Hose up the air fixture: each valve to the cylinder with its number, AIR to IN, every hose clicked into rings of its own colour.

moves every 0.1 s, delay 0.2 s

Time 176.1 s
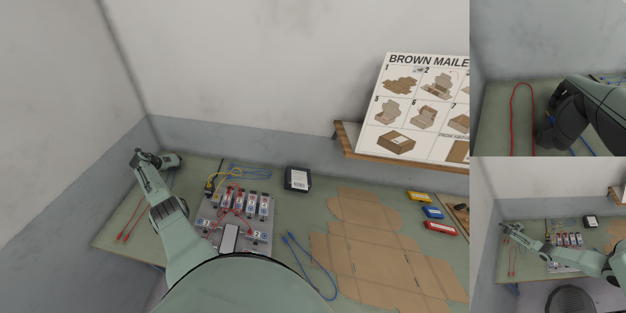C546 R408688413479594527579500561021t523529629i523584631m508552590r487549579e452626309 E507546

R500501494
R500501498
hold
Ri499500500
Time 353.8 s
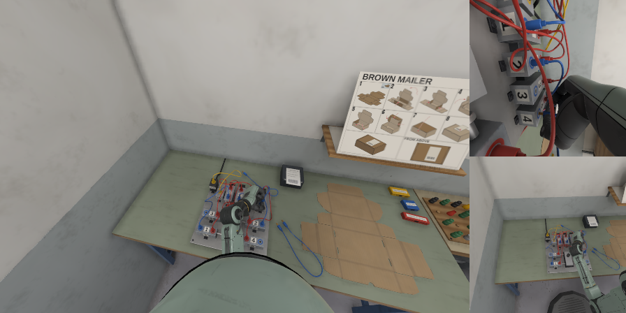C546 R538690358575566509498488599000t520541629i525566632m508554576r486552567e504668238 E507546

R496503500t505524486i505478485
R496503500t506527484i506476482
R497504500i505475482
R498505501m500500499r500501499
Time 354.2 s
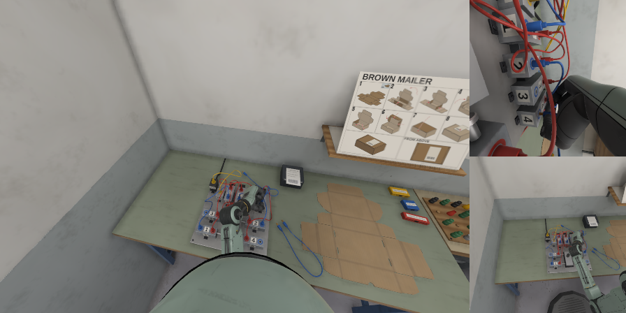C546 R537690358575566509498488599000t520541629i525566632m508554577r486551568e504668238 E507546

R498506501i506475481
R498506501
R498505501
hold
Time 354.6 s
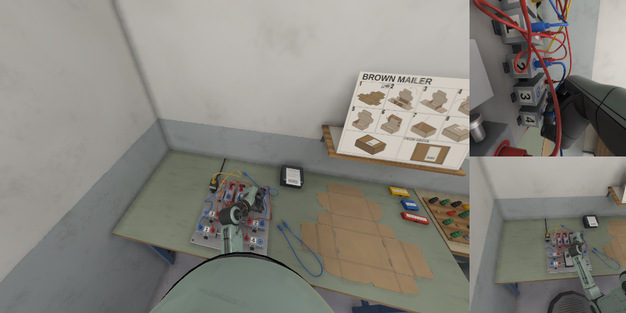C546 R537691358575566509498489599000t520542629i525566633m508554576r486552567e504668238 E507546

hold
hold
hold
hold
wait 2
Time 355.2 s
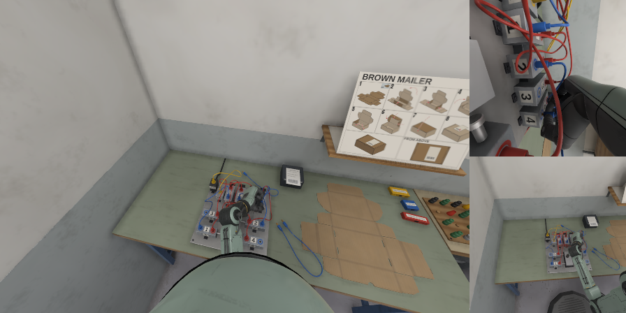C546 R537691358575566509498489599000t520542629i524566633m508554576r486552567e504668238 E507546

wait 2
R499501500t506525485i506476482m500500501r500499501
R499500500t504515492i503487490m500501504r500498505
R499499500t503502497i500502496m500497507r500497509
R500498500t502496499i499509498m500499511r500500508
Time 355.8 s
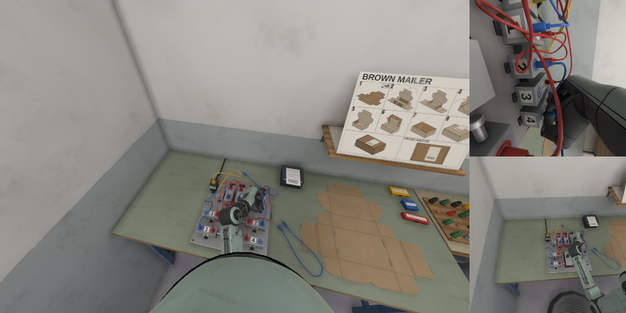C546 R537691358575566509498489599000t520542629i524566633m508554576r486552568e504668238 E507546

R501492500t502496500i498509499m500499509r500499508
R502486500t501495501i499507500m500499504r500499507
R504485500t501498500i500502500m500500502r500499503
R505486500t500499500
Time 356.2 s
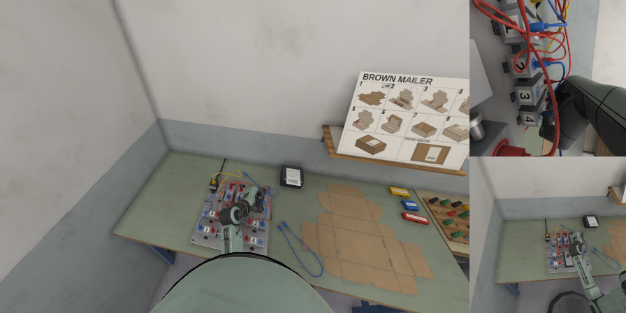C546 R537690358575566509498489599005t522539628i524573630m508552587r486550578e504668238 E507546

R503491500t500501500r500500498
Ri500499500m500501501r500500499
hold
hold
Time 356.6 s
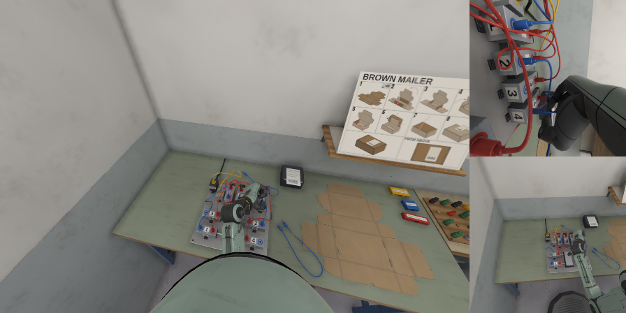C546 R539684358574566509498489599008t523537629i524576630m508552589r486549580e504668239 E507546

Rt499502500i500497500
R500501500t499503500i500495500
R500502500t500503500
R500502500t500503500i500495500
Rt500503500i500495500
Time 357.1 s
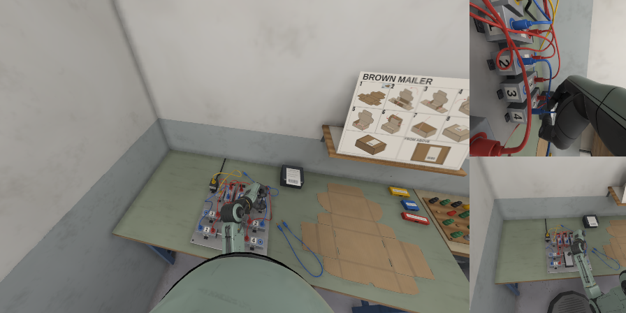C546 R539684358575566509498489599005t522539629i524574630m508553590r486548580e504668239 E507546

R500501500t500503500i501495500
R500502500t500504500i501495500
R500502500t500504500i501495500
R500504500t500504500i500495499
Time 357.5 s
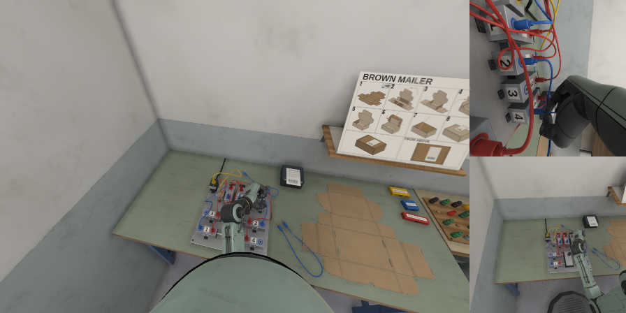C546 R539685358575566509498489599000t522543629i525567631m508553590r486548580e504668239 E507546

R501506500t500504500i499500500
R501508499t501504498i501495498
R501510499i501495497m500500498r500500498
R501512500i501494497m500500497r500500497
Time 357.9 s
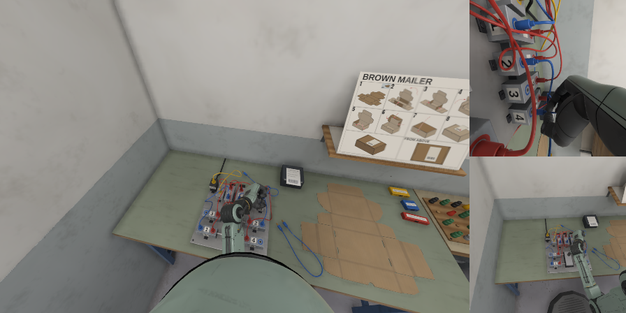C546 R539685358575566509498488599000t521546629i525565631m508553590r486548580e504668239 E507546

R502514499m500500497
R502515499t503504499i501493497m500500497r500500498
R502515499499500500500
Rt506505499i502492496r500501498
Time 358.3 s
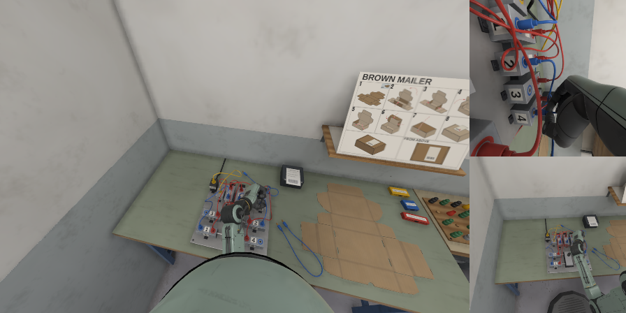C546 R539687359574566510498488599000t519546627i525565631m508553587r486549578e504668239 E507546

hold
Rt506506499i501491496m500500499
Ri501490496m500500498r500500499
hold
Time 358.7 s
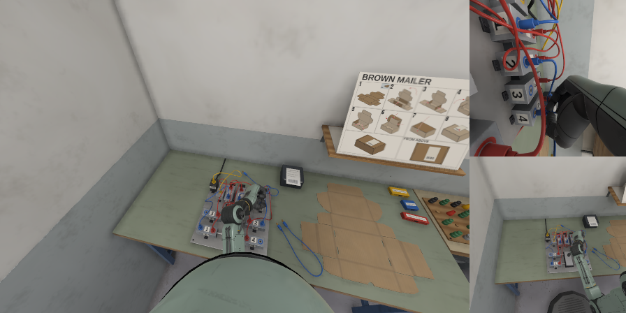C546 R539688359574566510498487599000t517547626i525566631m508553585r486549575e504668239 E507546

Rt506507499i502489495r500500499
R502514498
R502515498t506508498i502488494m500500499r500500499
R503516498
Rt507509498i503487494
hold
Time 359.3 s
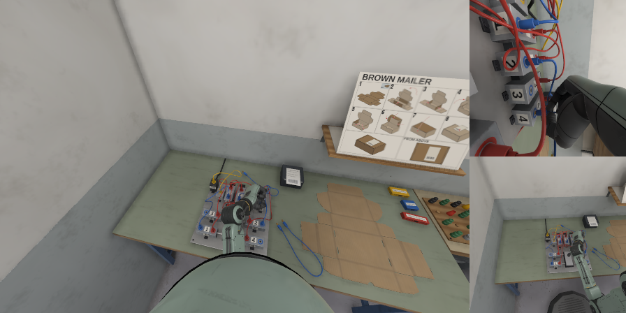C546 R539688359574566511498486599000t517547625i525565630m508553583r486549574e504668239 E507546

Rt507510497i503486493m500500499r500500499
hold
R502517498t507511497i503485493m500500499
R503518498
R503519498t507512496i503484492m500500499r500501499
hold
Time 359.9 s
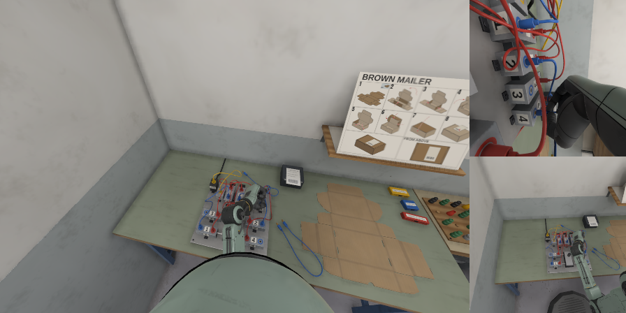C546 R539688359574566511498486599000t516548625i525565630m508553582r486549572e504668239 E507546

Rt508513495i504483491m500500499
R503519498
Rt508514495i504482490m500500499r500500499
R503520498
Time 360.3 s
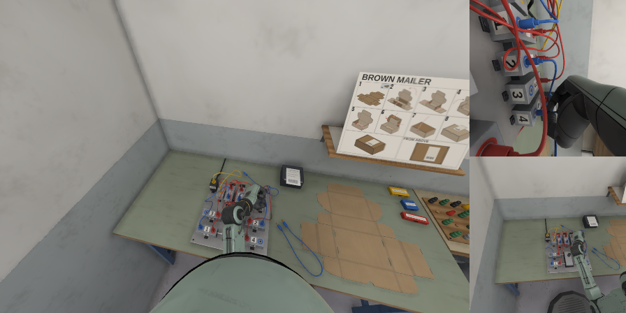C546 R539688359574566511498486599000t516548625i525565630m508553581r486550572e504668239 E507546

R503521498t508515494m500500499r500500499
R504522498t508516494i504481489m500500499r500500499
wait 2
R503524498t509517493i504479488m500500499
R504525498
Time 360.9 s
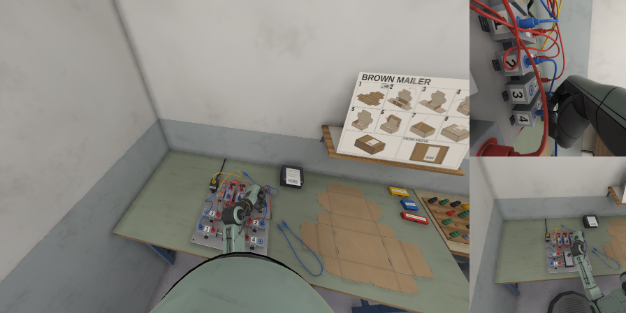C545 R539688360574566512498485599000t516548624i525565630m508553579r486550570e504668239 E507546

hold
R503525498t509518493i504478487m500500499r500501499
hold
Rt510519492i505477486m500501499r500501498
R503523498r500500499
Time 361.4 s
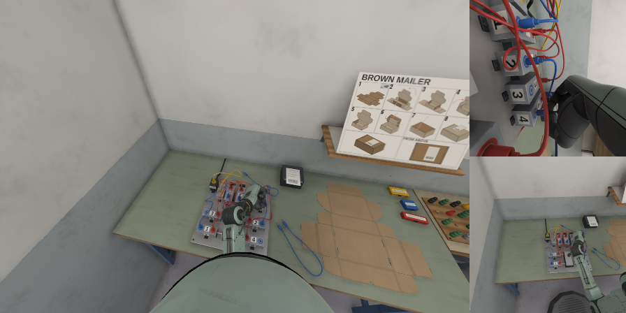C545 R539688360574566512498484599000t515549624i525565630m508553578r486551570e504668239 E507546

R502513499498500500500t509512496i503484491m500500502r500499502
R500503500500500500500t506500502i501498498m500499506r500499506
R500501501t504491504i499508500m500499510r500499506
R500501501499499499500t504490504i498510501r500499507
R500498500497496499500t506490504i498510501m499500507r500499505
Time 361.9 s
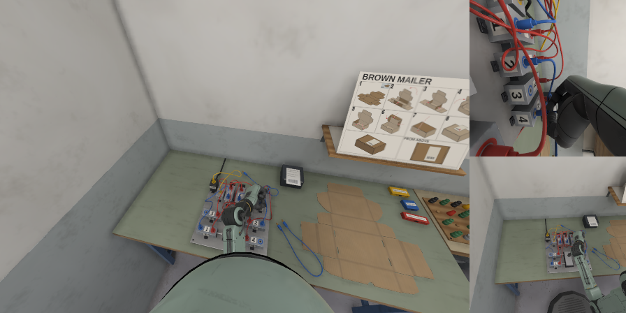C546 R539687359573567513498484599000t517548625i525565630m508553580r486550571e504668237 E507546

R500496499494493498500t507491503i499504500r500499504
R500494499493491498500t504496501r500499502
R500493499494492499500t500501500i500499500
R500495499497495499500
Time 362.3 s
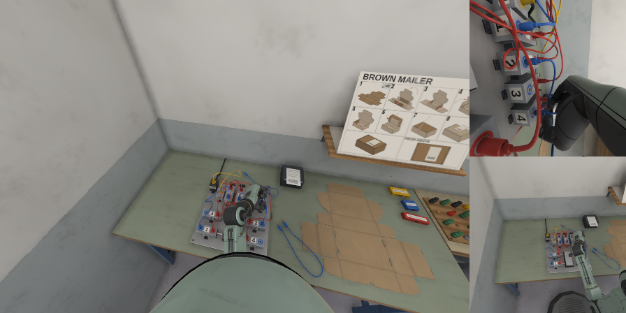C546 R539686358573567514492488599009t523536629i524576630m508553590r486549579e504668237 E507546

R500499500t498502499
Rt499502499m500500499
hold
Rt499501500
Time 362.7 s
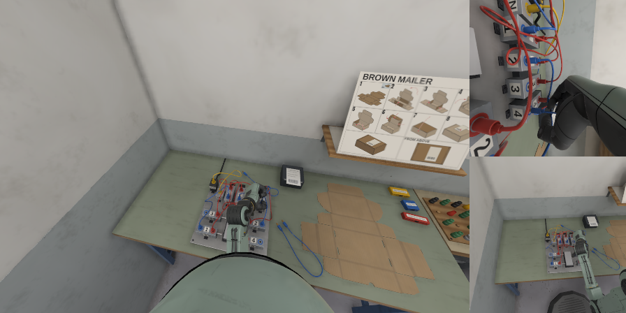C546 R539684358573566516483494598008t523537629i524575630m507553590r486548580e504668237 E507546

hold
Rt500502500i501497500
R500501500t500503500i500495500
R500502500t500504500i500495500
Ri500495500
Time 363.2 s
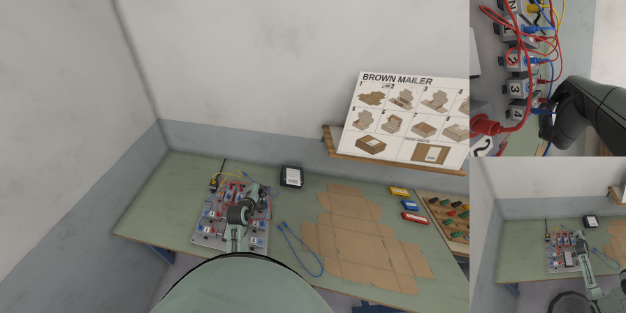C546 R539684358573566516484494598005t522539629i524574631m508552589r486548580e504668237 E507546

R500502500t500503500i501495500
R500502500t500503500i501495500
R500502500499500500500t500504500i500495500
R500502500t500504500i500495500
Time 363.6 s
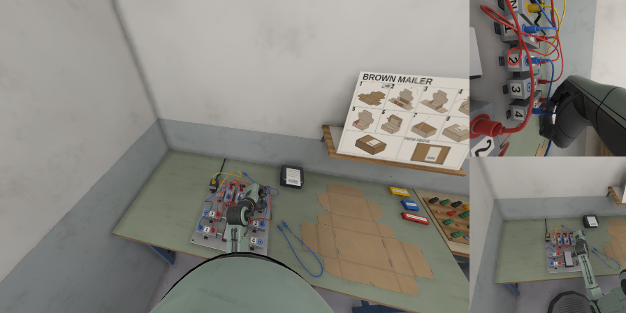C546 R539685358573566516484494598000t522543629i525568631m508552589r486548580e504668237 E507546

R501503500t500504500i501495499
R501505499t500505499i500499499
R501508499t500500499i500499499
R501510500t501503498i501495498m500500499r500500499
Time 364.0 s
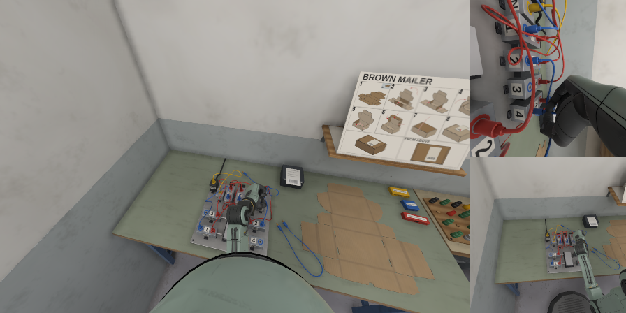C546 R539685358573566516484495598000t522546629i525564631m508552589r486548580e504668237 E507546

R501511500i501494498m500500498r500500498
R501513499t502504499m500500498r500500497
R501515498i501494498m500500498
R502517498t502505498i501493497m500500498r500500498
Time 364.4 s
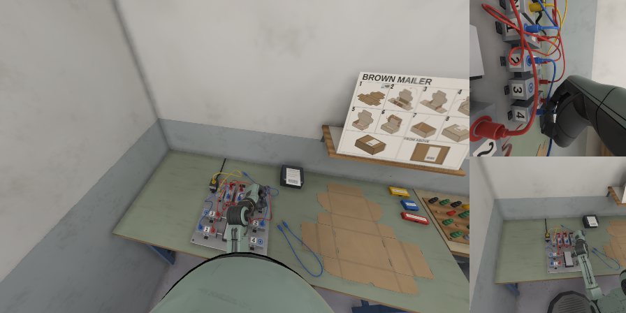C546 R539686359573566517484494598000t520546628i525565630m508553588r486549578e504668237 E507546

R502518499t502506498m500500498
R502518498
Rt503507498i501492498m500500498r500501499
hold
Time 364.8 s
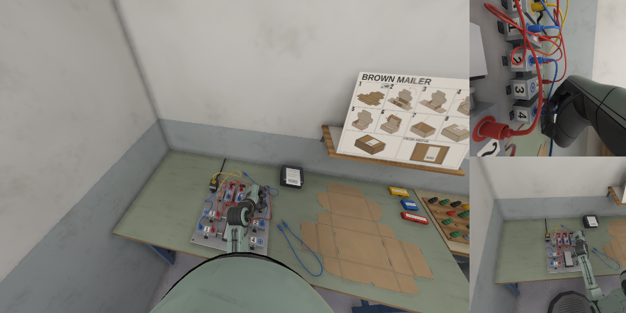C546 R539687359573566517483493598000t520546627i525564629m508553585r487549576e504668237 E507546

Rt503508497i502491497r500500499
R501511499499500500500t503506497i501493497
R500504500t503499499i500502499m500500502r500499502
R500500500500500500500t502491502i498512501m500500503r500499504
Rt502488503i498515501r500500505
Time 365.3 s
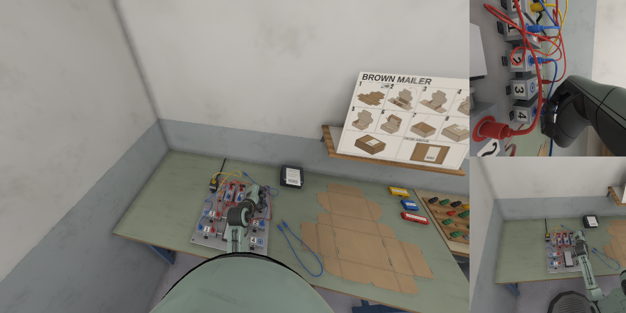C546 R539687359573567517483492598000t520546628i525564630m508553584r486549575e504668237 E507546

R500498500t501488502m500500503r500500503
R500496499t500495500
R497493499t500499499m500500502
R491489499
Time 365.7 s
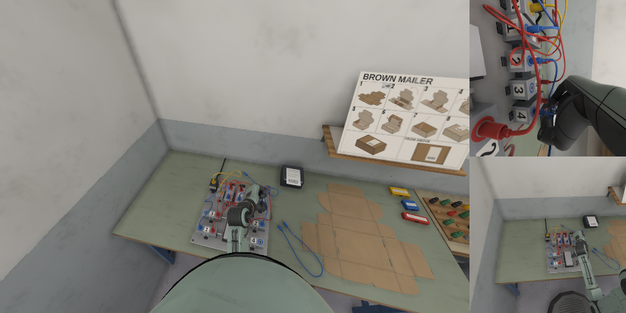C546 R539686358572567517483492598013t522533629i523579630m508553588r487548580e504668236 E507546

R484483497m500500501
R479476495
R479469495
R485462497
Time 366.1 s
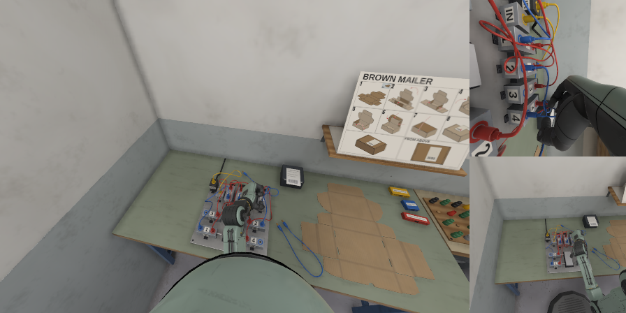C546 R533680357573567518483492598013t522534629i523579630m508552589r487548580e504668236 E507546

R493466509500503504500
R500478527501506508500
R504489540502509511500
R505496545503510513500
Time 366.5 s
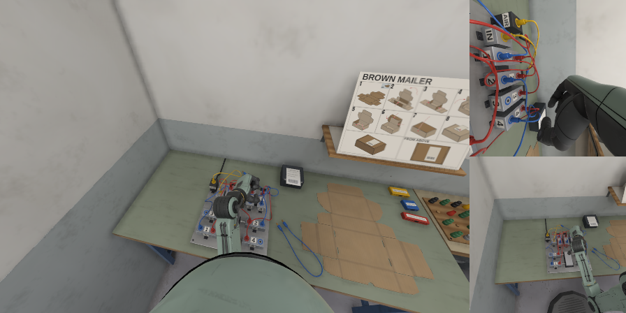C546 R528667358571568517485491598013t522534629i523579630m508552589r487548580e504668244 E507546

R505497546503510514500
R504496546503510514500
R504496543504509513500
R504498537503508512500
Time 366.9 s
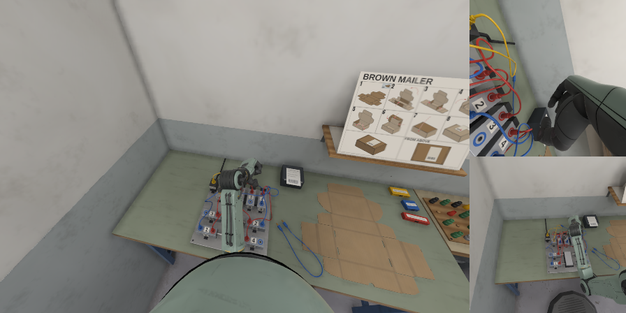C546 R529664376559580510502487599013t522534629i523579630m508552589r487548580e503666268 E507546

R504498529502506509500
R502498521502504507500
R501499512502503504500
R501499505
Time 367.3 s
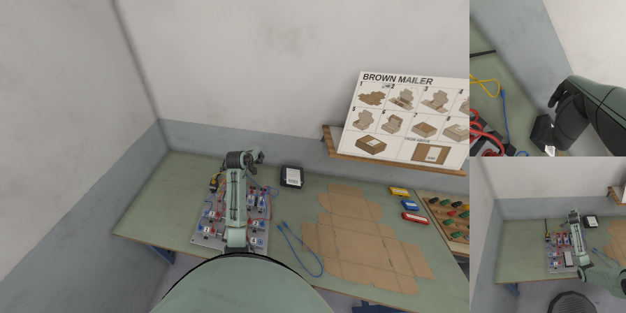C546 R530663394544590505518485597013t522534629i523579630m508552589r487548580e504660285 E507546

hold
hold
hold
B496500500
B485500500
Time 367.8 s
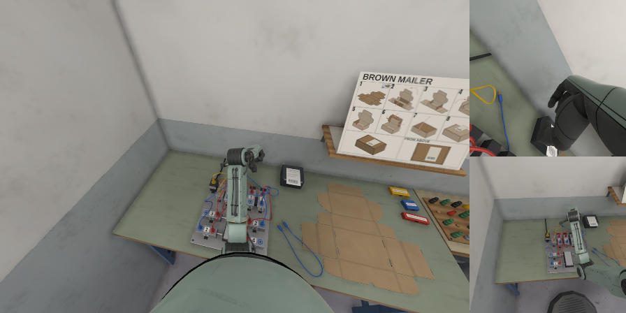C546 R530663396542591506520484597013t522534629i523579630m508552589r487548580e504658289 E507546

B471500500
B461500500
B456500500
B459500500
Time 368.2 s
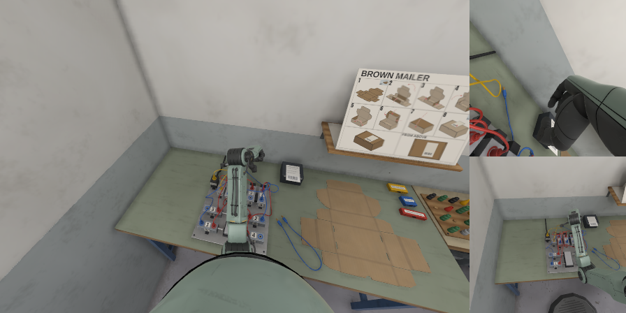C546 R530664395542591505520485597013t522534629i523579630m508552589r487548580e504658289 E507546

B468500500
B482500499
hold
hold
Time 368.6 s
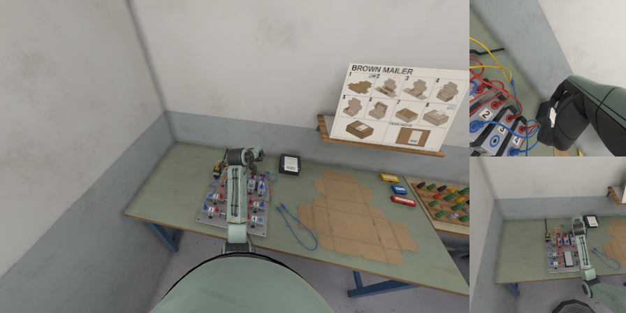C545 R531662396542590506520484597013t522534629i523579630m508552589r487548580e504658291 E507546

R500502502
hold
hold
hold
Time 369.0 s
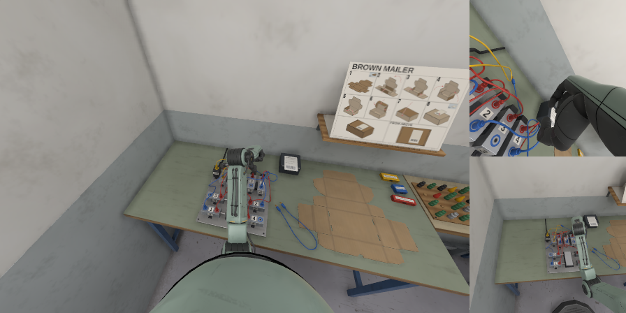C546 R530663396542591506520485597013t522534629i523579630m508552589r487548580e504658288 E507546

hold
hold
R499503508500503502500
R497505516501506505500
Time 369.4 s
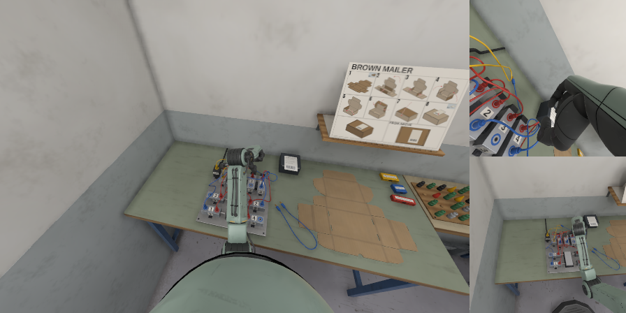C546 R530663396542590506520484597013t522534629i523579630m508552589r487548580e504658289 E507546

R496507525502508507500
R495510533502511509500
R494512538502513511500
R493513539503514512500
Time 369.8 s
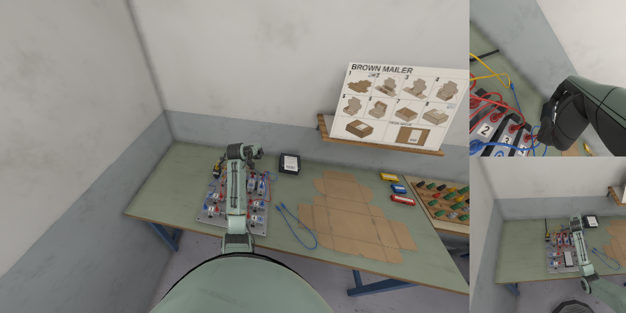C546 R529666405535594503531485594013t522534629i523579630m508552589r487548580e504655294 E507546

R492514538503515512500
R492515537503515512500
R491519534504514512500
R491523530504514511500
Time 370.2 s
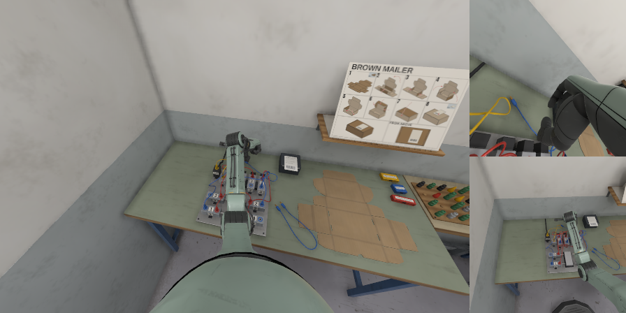C546 R525673421518598500553490584013t522534629i523579630m508552589r487548580e503645309 E507546

R491523524504513510500
R491520520504511509500
R493516514503508507500
R495512509502506505500
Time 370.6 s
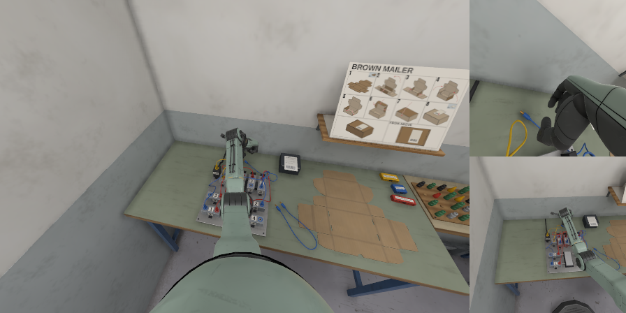C546 R521681433503600502569496572013t522534629i523579630m508552589r487548580e503634321 E507546

R497507505502504503500
hold
hold
R504509501504500503500
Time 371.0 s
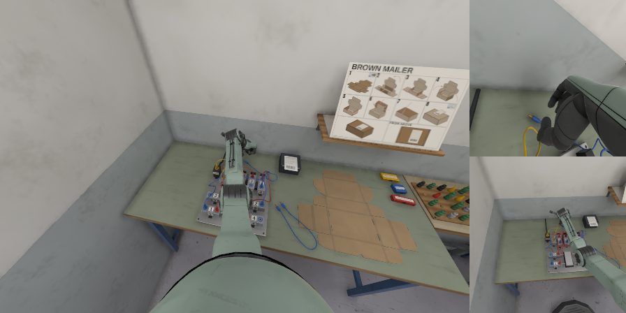C546 R518687438495600505576500565013t522534629i523579630m508552589r487548580e502628326 E507546

R507520504507500507500
R509528504510499510500
R510530503512500510500
R507528499511500508500
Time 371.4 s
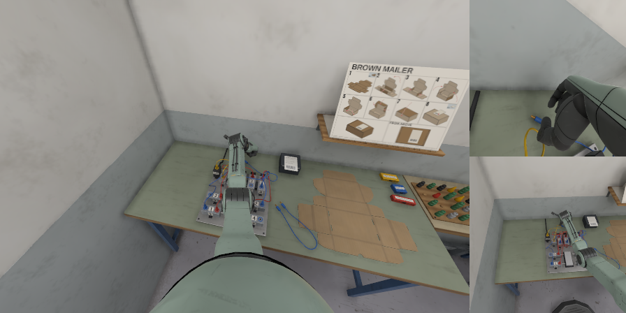C546 R520692439488599512576501565013t522534629i523579630m508552589r487548580e504630324 E507546

R503521497508500505500
R501517497505500503500
R501515499
R500512500
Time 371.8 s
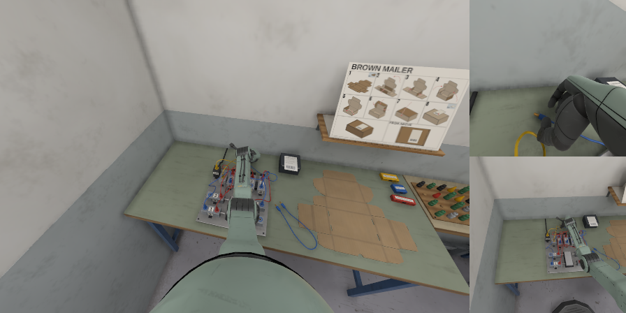C546 R522703440478594525576500565013t522534629i523579630m508552589r487548580e508637318 E507546

R500509500
R500505500
R500503499
hold
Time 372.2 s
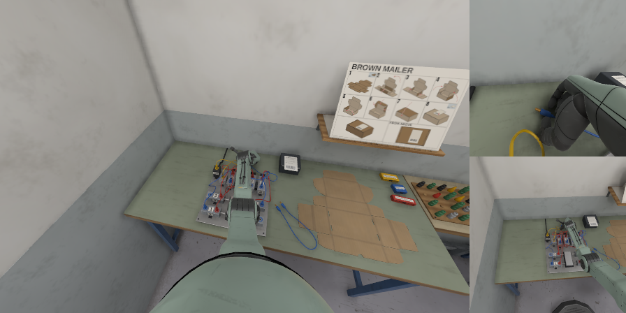C546 R522708439478594526576500565013t522534629i523579630m508552589r487548580e509637317 E507546

R500501500
hold
hold
Rt500501500i500498500
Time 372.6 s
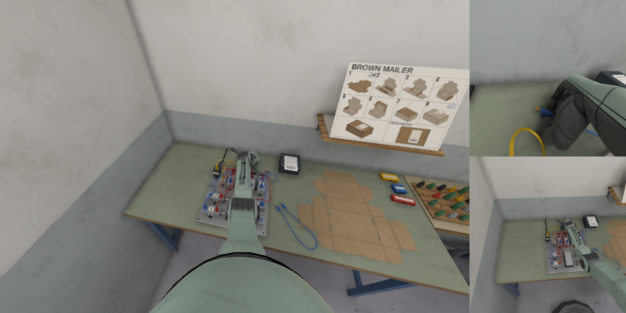C546 R522709439478594526576500565013t522534629i523579630m508552589r487548580e509637318 E507546

Rt500505500i501495500
hold
Ri501495500
Ri500495500
Rt500501500i500495500
Rt499502500i500495500
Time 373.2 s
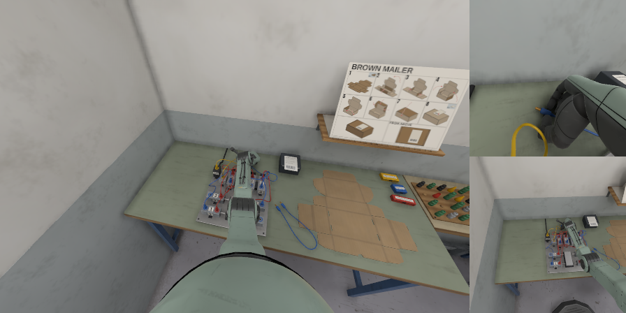C546 R522709439478594526576500565006t523538629i524574631m508552589r487548580e509637318 E507546

Rt500502500i501495500
Rt500504500i501495500
Rt500501499i500498499
Rt501505498i501495497m500500498r500500498
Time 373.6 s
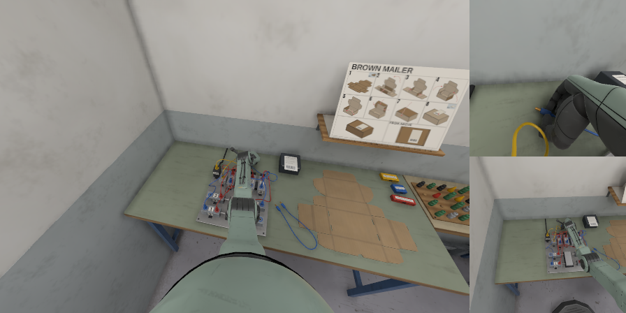C546 R522709439478594526576500565002t522540629i524568631m508552589r487548580e509637318 E507546

Rt501508497i501492496m500500496r500500496
Rt501509497
Rm500500496r500500496
Ri502492496m500500496r500500497
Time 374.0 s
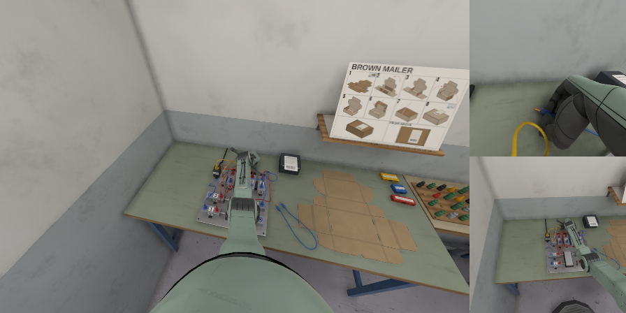C546 R522709439478594526576500565000t522541628i525567631m508553587r487548578e509637318 E507546

Rm500500496r500500497
Rm500500496r500501497
hold
R501499500t501511495i501490494m500500496r500501497
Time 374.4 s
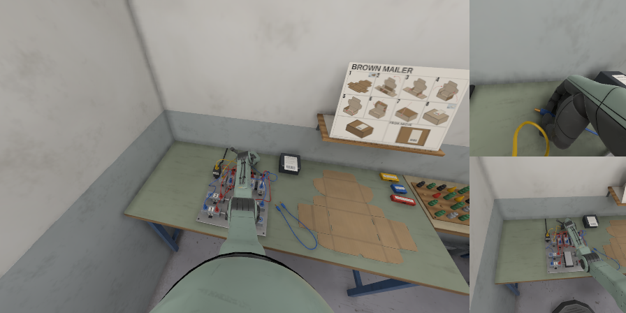C546 R522709439478594526576500565000t522541629i525566631m508553582r487548573e509637318 E507546

R503491501t503518490i503483489m500501498r500501498
R507481501500500499500t504525485i505477484m500501498r500501498
R515473498499499498500r500501498
R522469494498499497500t503521488i504480487m500501498r500501498
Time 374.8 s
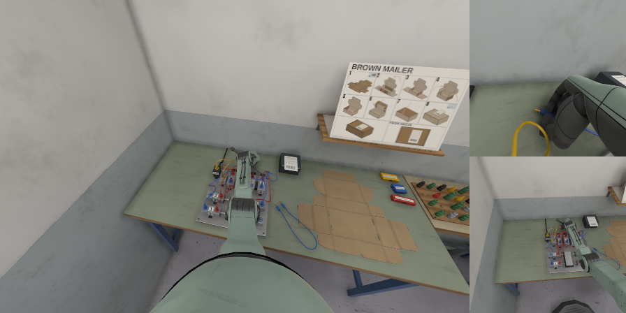C546 R522708439478594526576500565000t522542629i525566631m508553578r487550570e509637317 E507546

R527467490497498495500t502518491i503483490m500501497r500501498
R531468486496497494500i504483489m500500498r500501499
R532470482496497494500t503521488i504481487
R531473478495496493500t503523487i504478485m500500501
